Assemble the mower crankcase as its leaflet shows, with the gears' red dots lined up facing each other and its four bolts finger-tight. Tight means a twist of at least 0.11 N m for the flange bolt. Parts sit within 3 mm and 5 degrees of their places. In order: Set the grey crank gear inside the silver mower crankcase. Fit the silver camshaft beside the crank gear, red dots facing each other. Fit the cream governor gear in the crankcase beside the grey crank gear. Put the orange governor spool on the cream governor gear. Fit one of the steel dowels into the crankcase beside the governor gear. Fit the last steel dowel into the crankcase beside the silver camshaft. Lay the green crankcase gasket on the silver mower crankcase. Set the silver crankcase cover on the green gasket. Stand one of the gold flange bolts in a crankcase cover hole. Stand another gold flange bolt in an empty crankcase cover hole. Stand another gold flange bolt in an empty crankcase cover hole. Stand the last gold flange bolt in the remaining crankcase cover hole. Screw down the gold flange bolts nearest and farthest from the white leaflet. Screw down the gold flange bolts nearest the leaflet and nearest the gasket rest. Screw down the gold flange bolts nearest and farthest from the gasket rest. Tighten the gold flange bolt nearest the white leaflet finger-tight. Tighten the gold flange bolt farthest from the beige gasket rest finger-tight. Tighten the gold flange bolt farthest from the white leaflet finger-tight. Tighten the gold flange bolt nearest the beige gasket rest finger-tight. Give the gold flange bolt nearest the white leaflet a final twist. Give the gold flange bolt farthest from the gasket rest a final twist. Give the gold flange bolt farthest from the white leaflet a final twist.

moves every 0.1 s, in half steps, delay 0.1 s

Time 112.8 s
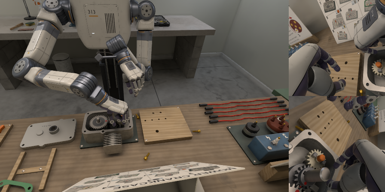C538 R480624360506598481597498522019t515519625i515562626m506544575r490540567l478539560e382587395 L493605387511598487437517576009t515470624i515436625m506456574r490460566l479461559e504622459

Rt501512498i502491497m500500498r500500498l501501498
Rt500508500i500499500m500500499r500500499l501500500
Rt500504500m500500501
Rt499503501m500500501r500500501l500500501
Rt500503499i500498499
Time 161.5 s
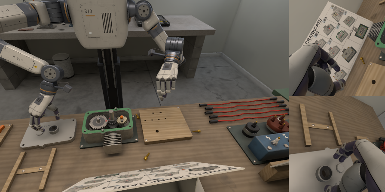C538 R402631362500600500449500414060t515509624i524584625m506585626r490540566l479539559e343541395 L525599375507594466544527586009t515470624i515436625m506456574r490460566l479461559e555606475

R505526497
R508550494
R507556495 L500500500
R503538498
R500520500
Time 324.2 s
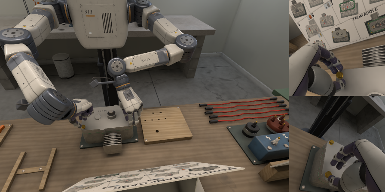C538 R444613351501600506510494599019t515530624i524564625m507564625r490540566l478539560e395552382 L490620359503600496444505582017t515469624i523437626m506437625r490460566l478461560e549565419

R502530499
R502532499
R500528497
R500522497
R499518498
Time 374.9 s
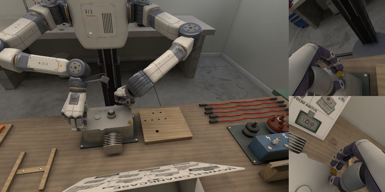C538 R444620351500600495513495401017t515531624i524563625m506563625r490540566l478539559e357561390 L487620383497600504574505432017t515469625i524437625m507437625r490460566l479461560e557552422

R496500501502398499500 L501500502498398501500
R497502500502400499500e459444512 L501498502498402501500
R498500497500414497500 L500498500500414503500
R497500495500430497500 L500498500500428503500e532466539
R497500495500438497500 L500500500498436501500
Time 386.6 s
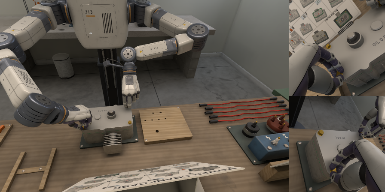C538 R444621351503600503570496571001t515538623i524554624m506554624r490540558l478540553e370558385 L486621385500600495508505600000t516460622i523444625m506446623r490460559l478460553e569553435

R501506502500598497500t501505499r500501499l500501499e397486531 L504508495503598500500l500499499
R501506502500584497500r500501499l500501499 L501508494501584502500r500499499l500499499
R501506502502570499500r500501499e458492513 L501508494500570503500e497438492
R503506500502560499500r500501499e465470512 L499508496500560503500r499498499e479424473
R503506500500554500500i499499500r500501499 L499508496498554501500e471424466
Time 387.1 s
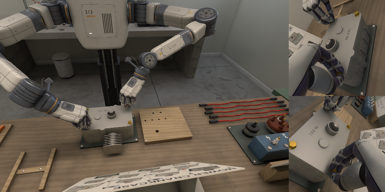C538 R444621351505600500600495506002t515538623i524554624m506555624r490542557l477542551e352553391 L487621385497600497573504568000t516460622i523444625m506446623r490458556l477459551e571536437

R500506500499546498500r499501499 L501508494500544500500e476450473
R503506500500538500500r499501499 L500508493500538500500e492496489
R503506500500536500500i500498500e500460497 L500508493500536500500e507540503
R503506500500536500500 L499508496500538500500e514560510
R503508500502538499500e500478497 L500508497500540500500e509566506
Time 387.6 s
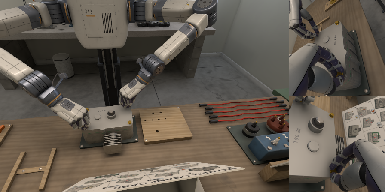C538 R444621351505600498595495469002t513537623i524553625m506555624r490543556l477542551e350542391 L487620384496600498593505538001t517461623i523444625m506446623r490457556l477459551e570536435

R504508502502546499500m500498499e499498498 L498510497501546502500e500562497
R502508503502552499500t504506499m500499500r500500501 L498510497501552502500
R504508502500556500500t505505499i499500500l501500501e483580514 L498508497503558500500
R504508502501568502500t506504500r500499502l501499502e498598511 L498508497502570499500
R503508500501586502500t506503500i500501501r500499503l502499502e520580501 L496510498500584500500
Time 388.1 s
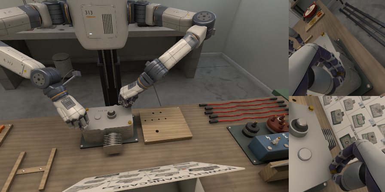C538 R444621351504600496574495433003t509536624i523553625m506555624r490543557l477542552e348552393 L487620384495600500600505495001t516460622i524443625m506446624r490457556l477459551e567546431

R506508498500598500500t506501501i500502501m501501501r500499504l502499503e550554484 L496510498500596500500
R506508498499602498500t506502500i500503500r500499504l501499503e572546477 L497510500502600499500
R505510497500602500500r500499504l501499504e582540474 L497510500502602499500
R504510495498602501500i499500500m500498500r500499503e595538475 L496510498502602499500
R504508495498578501500i500501500m500500499 L497510500503578498500
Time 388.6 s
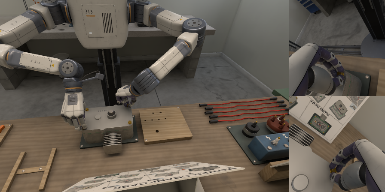C538 R444620352501600495508495400005t513537624i524556625m506557626r490541562l478540556e359561389 L487620383496600502570505429001t516460622i523443625m506446623r490457556l477459551e554549419

R502508496498540501500r500500502l501500501 L499510498503540498500
Ri500498499m500498499 L500510500
Rt501502500i499497500m500496500
Rt501507498i498496499m500496499r500500498l500500499
Rt501508498i498495499m500495498r500500497l500500498
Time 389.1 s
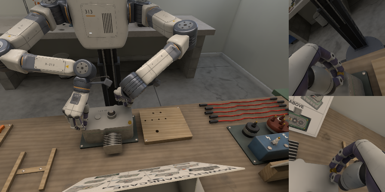C538 R444620351499600495473495404005t515537624i525557625m506557625r490540565l479539558e369565387 L487620383497600504542505409001t516460622i524443625m506446623r490457556l477459551e546549413

R500508497t501505499i499497499m500497499r500500498 L501508502t499498500i500501500m500498501r500500501l501500501
R499504496t500497501i500503500m500501500r500500501l501500501 L500504500t499503501i500498500m500495501r500501505l502501504
R499500496t499491501i500508500m500505500r500500503l501500503 L500502500t499508502i500495501m501492502r500502508l502502506
R497498495t498490501i501509501m501506500r500500503 L500500500t499508502i500495501m501492502r500501507l501501505
R497498495500498500500i500506501 L500498500500496500500t499505501i500497500r500501505l501501504
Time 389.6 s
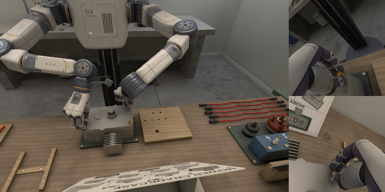C538 R445620352499600495474495404005t516538624i524556625m506559626r490540564l479539558e369565387 L487620383498600505542505409008t516464624i524440625m506442624r490458560l478460555e546549413

R499498498500490500500 L502498499500490500500r500501503l501500503
R500498500500462500500t500499500 L503500500500462500500
R500500500500426500500e433474515 L501500502500426500500e559500542
R497500500500404500500 L502500503500402500500
R497500502500398500500 L502500503500398500500e576494566
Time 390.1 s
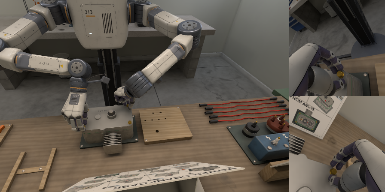C538 R444620351500600495508495400017t515531624i524562626m507563626r491540566l479539560e358560390 L487620383497600504570505429017t514469625i524437625m507437626r490460566l479461560e556549420

R496500501499396498500 L501500502500398500500
R497500500499398498500e450448516 L500500500498398501500e563478568
R498500497500410497500 L501500502498408501500
R498500497500426497500e495448496 L501498502498424501500
R498500494500438497500 L500498500498438501500
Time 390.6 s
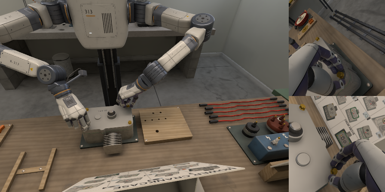C538 R444620352503600497579496439016t516531624i524562626m507563626r491540566l479539560e348549393 L487620384496600500600504505017t515469625i524437625m507437626r490460566l479460560e569544435

R498500494499444498500e504480495 L497498500498444501500e507448510
R499500496499448498500 L497500500498448501500
R500498497500452500500e508514497 L498498501500454500500
R499498498500454500500 L500498503501458502500e500482503
R500500500500456500500 L500500503501458502500
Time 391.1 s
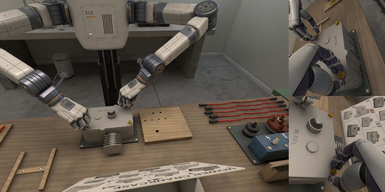C538 R444620351505600499598495481017t515531624i524562626m507563626r490540566l479540560e350548391 L487620384496600497588505548017t515469625i524437625m507437626r490460566l479460560e570533436

R501502502502452499500 L501504504500452500500
R503498498500440500500 L500500500500440500500
R500500497500430500500e549528483 L500500497500428500500
R500502497500420500500 L499500496499418498500
R500502497500408500500e590514471 L498500497499408498500
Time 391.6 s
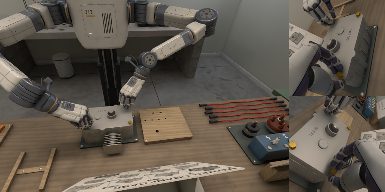C538 R444620351505600501595495531017t515531624i524562626m507563626r490540566l479540560e360556388 L487620384497600497553504585017t515469625i524437625m507437626r490460566l479460560e572547439

R502502496500400500500 L496500498498398501500
R502500496500396500500e624496472 L497500500498394501500e437552432
R503500498500396503500 L497502500499396498500
R503498498498394501500 L497502500500396497500
R502500499500416503500 L497502500500418497500e424540444
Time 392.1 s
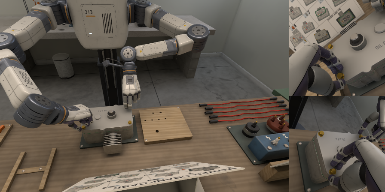C538 R444620350503600505538494592017t515531624i524562626m507563626r490540566l479540560e389557382 L486620384501600495469505595017t515469625i524437625m507437626r490460566l479460560e557562424

R500502500500456503500 L498502501500456497500
R497506500 L498504501
R497508500 L498508501502498499500
R499508498 L498510501
L500508500
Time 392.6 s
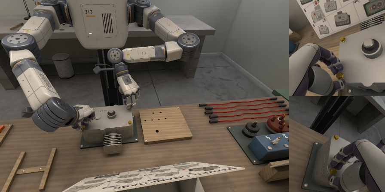C538 R444621351501600506510494599017t515531624i524562626m507563626r491540566l479539560e396557383 L486621384503600495443505582017t515469625i524437625m507437626r490460566l479460560e552564421

R500508497
Lm500501500
hold
hold
hold
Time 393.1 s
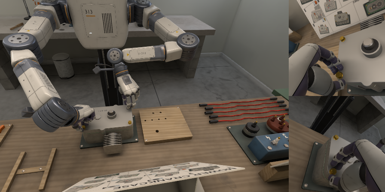C538 R444621351501600506510494599017t515531624i524562626m507563625r491540566l479539560e397557383 L486621384503600495443505582017t515469625i524437625m507437625r490460566l479460560e552564421

hold
hold
hold
hold
hold
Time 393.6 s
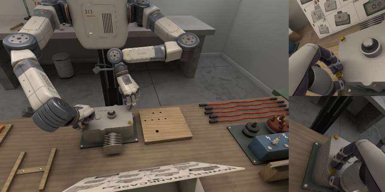C538 R444621351501600506510494599017t515531624i524563626m507563625r491540566l479539560e397557383 L486621384503600495443505582017t515469625i524437625m507437625r490460566l479460560e552564421

hold
hold
hold
hold
hold
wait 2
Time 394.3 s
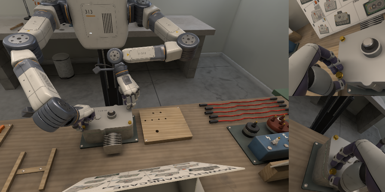C538 R444621351501600506510494599017t515531624i524562626m507563625r491540566l479539560e397557383 L486621384503600495443505582017t515469625i524437625m507437625r490460566l479460560e552564421

hold
hold
hold
hold
hold
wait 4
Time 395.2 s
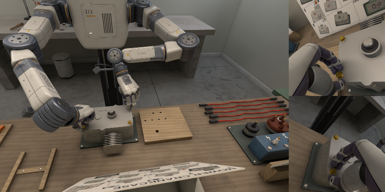C538 R444621351501600506510494599017t515531624i524562626m507563625r491540566l479539560e397557383 L486621384503600495443505582017t515469625i524437625m507437625r490460566l479460560e552564421

hold
hold
hold
hold
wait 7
Rt500504501i500495500m500495500 Lt500494500i500505500m500505500
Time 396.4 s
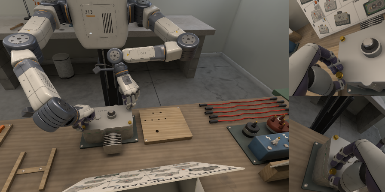C538 R444621351501600506510494599017t515531624i524562626m507563625r491540566l479539560e397557383 L486621384503600495443505582017t515469625i524437625m507437625r490460566l479460560e552564421

R499510498 L500506497500502500500
R499510498498502501500t500505500 Li500505500m500505500
R499510496498504501500t500506498i499496499m499497499 L500508497502504499500t501496499i500502499m500502499
R499510496500504500500t501510497i499495498m499495498r500500497l500500497 L500508497502504499500t501492497i499504499m500504498r500500497l500500498
R499510498500504500500t500504499i500498499m500498499 L502506496500504500500t501490497i499504499m500504498
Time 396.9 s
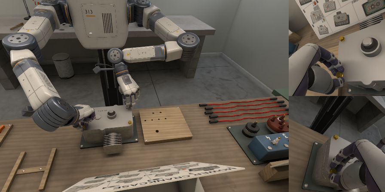C538 R444621350501600505512495599005t515537624i523557625m506557625r491540565l479539559e396557383 L486621384503600496445505584006t514464624i524443625m506442625r490460566l479460559e552564421

R500510500500506500500t501506498i500496499m500497499r500500497 L502506496500506500500r500500497l501500497
R502510499500510500500t501506498r500500497l501500498 L502506496500510500500t502492498r500500497
R502510499500518500500t501507498i499497499l501501498 L502508496500518500500r500500497l501499498
R500508500502530499500r499500497l501501498e463500499 L503508493500530500500r500500497l501500498
R500510500502558499500r499500497l500500498e428502502 L504508492500556500500r500500497l500500498
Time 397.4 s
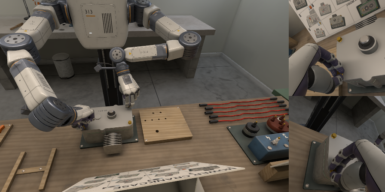C538 R444621350502600505525495597000t515539623i524553624m506554624r491540561l479540555e392557383 L486621385502600495457505590000t515459623i524446625m506445624r490460561l479460556e555562423

R498510501500582500500i499500500l500500498e394508509 L505508494500582500500l500500498
R500510503500598500500t501504499r500501498l500500498e375510517 L505508497500598500500r500499497l500499498
R500508503502600499500l500501498e377502523 L504508495500600500500l501499498
R501508502502600499500e387494528 L504508492500600500500l500499498
R501508502502600499500r500502499e396492534 L501508492500600500500r499499499l500499498
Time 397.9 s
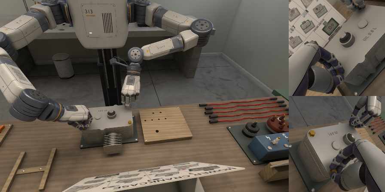C538 R444621351504600502586496551002t513537623i523554624m506555624r490541558l478541552e364557386 L487621385499600496533504594000t517458623i524446624m506446623r491459557l478459553e571550437

R501510502500584497500t502505499m500499500e422486528 L501508492498586501500
R500510500500570497500e443478520 L500508493500570503500r499499499
R502510499502560499500r499500500l501500501e463472514 L498508494500560503500r500498499
R502508499502554499500t500503499i500501500r499500501e476460507 L497508492501556502500e469426463
R502508499502546499500m501501500 L499508491500546500500e475454471
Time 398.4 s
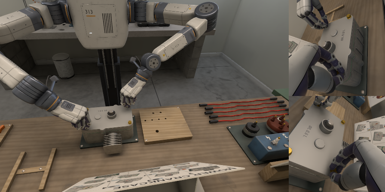C538 R444621351505600499600495492002t514537624i523554624m506554624r490542557l478541553e351550391 L487621385496600498582505558000t517458623i524446624m506446623r490457556l477458551e570533436

R502510499499542498500t501503499r500500502l501500501 L497508492499540498500e492502489
R502508499500540500500t502505499i500499500m500499500 L497508492498540501500e506538501
R503508500500538500500t502507499r500500499l501500500 L498508494500540503500m500500501e508556504
R503510500502540499500t502508498m500498499l501500499e499488498 L497508495501542502500e507566503
R503510500502548499500t503507498r500501498l500500498e496506501 L495508493500548500500e498564497
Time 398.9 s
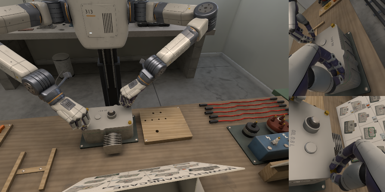C538 R444621351504600497591495459002t512537624i524554624m506555624r490542558l478541553e350540391 L487620384495600499596505527000t518459623i524446624m506447623r490457556l477458551e570540436

R503510500502554499500t504505499i499501500m500499500e487560509 L495510493500554500500e486552483
R504510499502556499500t505502500m500500501l501500500e485582513 L495508493498558501500e476534473
R503510500502570499500i500502501r500499502l501500502e500586510 L497510495500570500500e466532458
R504510499500586500500t506502500r500499503l501499503e527564496 L495510496500586500500e451526444
R505510497499600498500t506501500i500502500m501500500r500498504l501499503e550554484 L495510496501598502500e436522433
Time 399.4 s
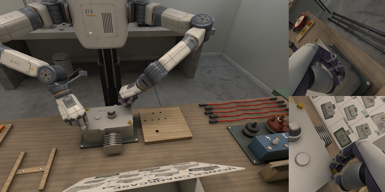C538 R444620352502600496556495417005t512537624i524556625m506558626r490542559l478541554e350555392 L487620384496600501596504472000t516459623i524445625m505446624r490457556l477458551e564548429

R505512494499602498500t503499501r500499506l501499505e570546478 L494510495501602502500e428516428
R502512496500604500500i500502500r500499505l501499505e585542475 L495510496503602500500e420512431
R502510499500602500500r500499504e593540476 L494510499502602499500e418506438
R502512499498574501500 L496510498502574499500e437502456
R502512496498536501500 L497510500502536499500
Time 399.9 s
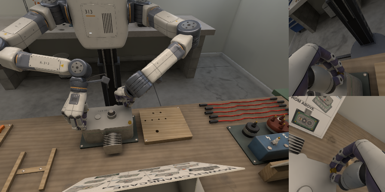C538 R444620352499600495478495403007t514536624i524558625m507558626r490540566l479539560e368564387 L487620383497600504545505411000t517460623i524444625m505446624r490457556l477458551e547550414

R500512497i499499500
Rm500499500 L498510501500502500500
hold
Rt500496500i500502500m500503500 Lt499496499i499502499m501499500r500500501l501500501
R500510497t500494500i500504500m500505500 L500508500t499500500i499501500m500498500r500501503l501501503
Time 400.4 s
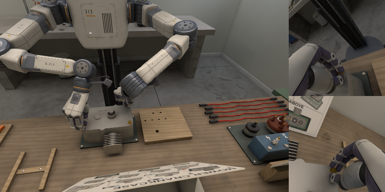C538 R444620352499600495473495404008t515536624i524559626m506559626r490540566l479539560e369564387 L487620383498600504542505409000t516460623i524444625m506446624r490457556l477458551e546550413

R500506497 L500506500t499504501i500498500m500496501r500502505l501501504
R500502497 L500502500t499507501i500494501m500493501r500501505l501501504
R500498497 L500500500t499506500i500495500m501493501r500501504l501501503
R498498497498496501500 L502498499500496500500r500501504l501501503
R499498498498488501500 L502498499500488500500i500498500l501501503
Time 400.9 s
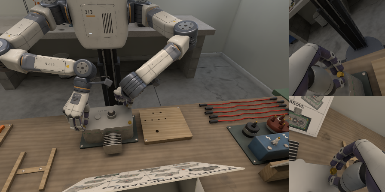C538 R444620351499600495474495403018t515530624i524563626m506563626r490540566l479539560e369564387 L487620383498600505542505409014t515467624i524438625m506438625r490459563l478460557e546550413

R499500498500458500500 L500498500500458500500t500502500r500501503
R500500500500424500500 L501500502500424500500e560500544
R496500501500404500500e412466525 L501500502500402500500l500500501
R496500501500396500500 L501498502498396501500
R496500501502396499500 L501498502498396501500
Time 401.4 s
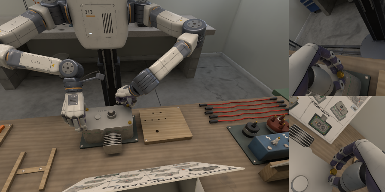C538 R444620351501600495536495407017t515531624i524563626m506563626r490540566l479539560e354558391 L487620383496600503587504452017t515469624i524437625m506438625r491460566l478461560e560549424

R497502500502398499500e453448516 L501500502498400501500e564482567
R498500497500412497500e480440502 L500500500500412503500
R497500495499430496500 L500498500500428503500
R498500494500440497500 L500500500498438501500e519462523
R498500494499444498500e508480494 L498498501498444501500e506442508
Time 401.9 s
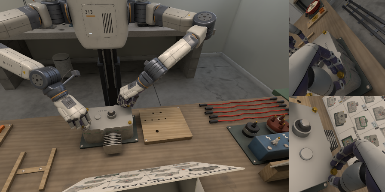C538 R444620352504600498586495449017t515531624i524563626m506563626r490540566l479539560e348548392 L487620384495600500598505517017t515469624i524437625m506438625r491460566l478461560e570545435

R499500496499448498500 L498500501500448500500
R499500498499452498500 L498500501500452500500e497456500
R500498497500454500500e510528498 L497500502500456500500e503494508
R502500499500454500500 L500500503500456500500
R502498499500448500500 L501500502500448500500
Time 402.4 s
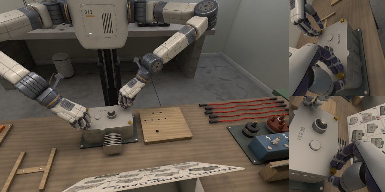C538 R444620351505600499600495494018t515531624i524563626m506563626r490540566l479539560e351550391 L486620384496600497581504559017t515469624i524437625m506438625r491460566l478461560e571536437

R500502500500438500500 L502502499500438500500
R500500497500428500500e552524480 L499502498500428500500
R500502497500418500500 L499500498500416500500
R502500496500406500500 L498498497497406500500e471556466
R502502499500398500500 L498500497497398500500
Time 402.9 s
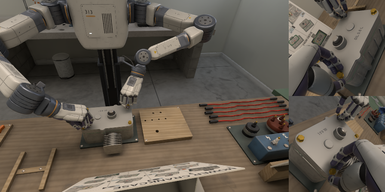C538 R444620351505600502583495556018t515531624i524563626m506563626r490540566l479539560e365557386 L487620384499600496527504596017t515469624i524437625m506438625r491460566l479461560e571552437

R503500498500396500500 L496500498499396498500e431550426
R500502497500398503500 L497502500500396500500
R502500496500396503500e632486490 L497500500500396497500e413548429
R500500497500424503500 L498502501500426497500
R502500499 L498504501500464497500
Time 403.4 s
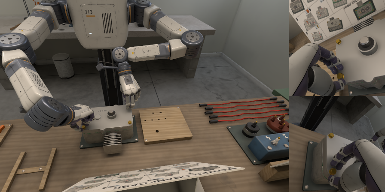C538 R445620350502600506513494599018t515531624i524563626m506563626r490540566l479539560e395556383 L486620384502600495447505585017t515469624i524437625m506438625r491460566l479461560e553564422

R497506500498492504500 L498508501
R498512501 L497510502
R499512498 L498510501
hold
hold
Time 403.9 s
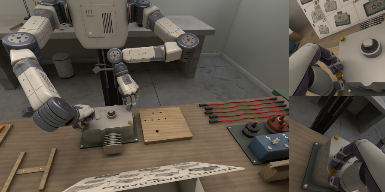C538 R444621351501600506510494599017t515531624i524563626m506563625r490540566l479539560e397556383 L486621384503600495443506582017t515469624i524437625m506438625r491460566l478461560e552565421

hold
hold
hold
hold
hold
hold
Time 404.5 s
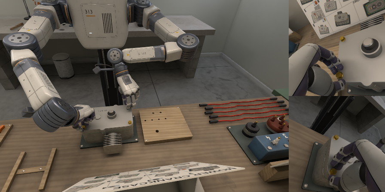C538 R444621351501600506510494599017t515531624i524563626m506563625r490540566l479539560e397556383 L486621384503600495443506582017t515469624i524437625m506438625r491460566l478461560e552565421

R500510497497500500500t500506500i500494500m500495500 Lt500497501i500505500m500504501
R499512498496502501500t500505499i499497499m500498499r500501499l500500499 L500506497503502500500
Rt501510497i499495498m500496498r500500497l500500497 Lt500496500i500506500m500505500
R499512496498504501500t501510497i499495498m500496498l501500497 L500508497502504499500t500499500i499502500m500501500
R499512496498504501500r500500497 L502508499500504500500t500494499i499503499m500503499r500499499l501500499
R499510498498504501500t501506499i500497500r500500497l501501498 L502508499500506500500t501490497i499504498m500505498r500500497l501500497
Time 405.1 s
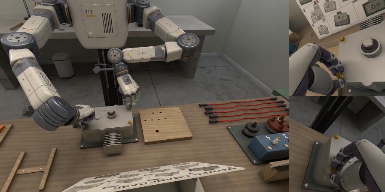C538 R444621350501600504512496599005t515537623i523557624m506557624r491540563l479539557e395556383 L486621384503600495445506583010t515467625i524442626m506442625r491460566l478461560e552565421

R500510500498506501500l501501498 L502508499500506500500
R500510500500510500500r499500497l500500498 L500508497502510499500i499503499r499500497
R500510500500518500500m500499500r499500497l500500498 L502506496500518500500r500500497l501500498
R500512500500528500500l500500498 L502506496500530500500r500500497l501499498
R500512500500548500500t501505499r500501498l501501498 L502506496500556500500r500500497l501499498e547468533
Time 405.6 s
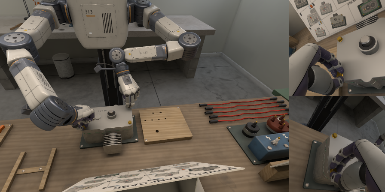C538 R444621350501600503521497598003t514538623i524556624m506557624r490540559l478540554e391557382 L486621385502600495454505589002t514463623i523445624m506446624r490460562l479461556e556563424

R500510503500564500500r500501498l501501498 L502506496500582500500r500500497l500500498
R498512501500574500500i499499500m500498500l500501498e408502508 L504506495500598500500l500500498
R498512501502576499500r500501499 L504506495500600500500r500499498l500500498
R498512501502576499500t503506499l500501499 L504508495500600500500t500497500i500501500m500499500l500499498e548446554
R500512503502574499500t502507498i500498500r500502499 L503508493500600500500t499497500r499499499e532438536
